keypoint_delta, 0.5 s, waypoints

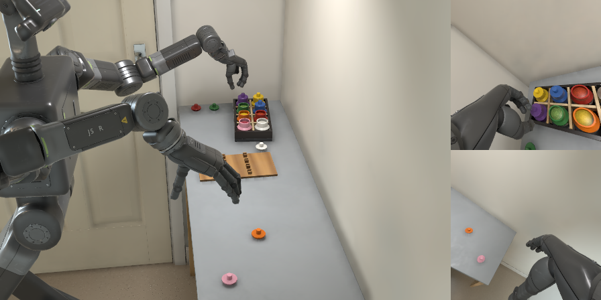R -47 691 940, 0 100 0, 100 0 7, 96, tips 15 -12 123, 21 106 124, 4 106 125, -13 107 122, -28 104 102. L 33 907 1879, 1 100 2, -79 2 -61, 19, tips 14 -30 125, 24 -64 126, 6 -64 126, -10 -40 64, -22 -40 56. Base. Camera 1030, 0 53 85, 100 1 0

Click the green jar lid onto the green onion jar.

R499500500 L421546545506500496494501497t500499500i500500500m500500500r500500501l501500503 B500500500
